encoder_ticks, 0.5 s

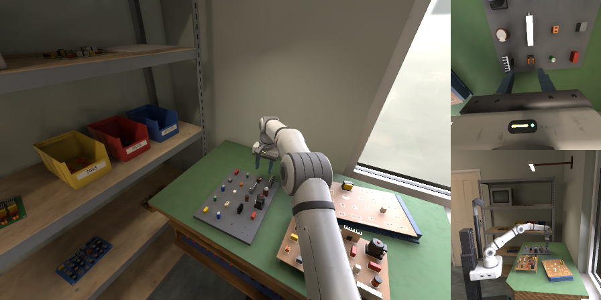R joints -18 55 48 0 75 30, 749 219 98, 2 0 -100, 21 98 0, 50. Torso joints 407. Base. Camera 9 177 659, 81 25 -54, 30 -96 0
1846,2679,2597,2045,2905,2386,50,407,0,0,2048

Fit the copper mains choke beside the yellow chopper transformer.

1832,2704,2589,2051,2895,2405,50,407,0,0,2048
